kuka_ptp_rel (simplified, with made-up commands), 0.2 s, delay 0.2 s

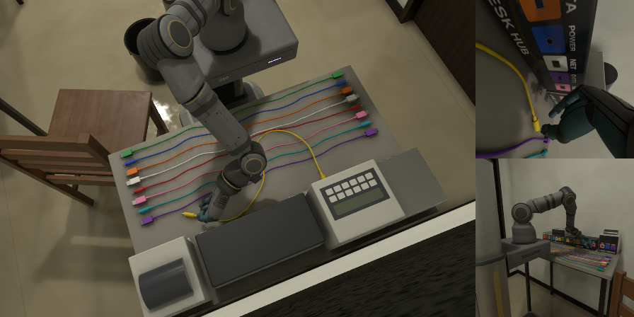R joints 48 63 45 101 60 -75 -99, 492 -233 44, -32 -59 -74, 84 -53 6, 7, tips 12 25 104, 13 53 105, 5 37 62. Torso joints 576. Base. Camera 732 -175 974, -34 9 -94, 37 93 -5

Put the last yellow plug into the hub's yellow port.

PTP_REL {A1 -0.54, A2 1.19, A3 -2.23, A4 -0.99, A5 -2.10, A6 -0.44, A7 1.15}
GRIP(7.0)
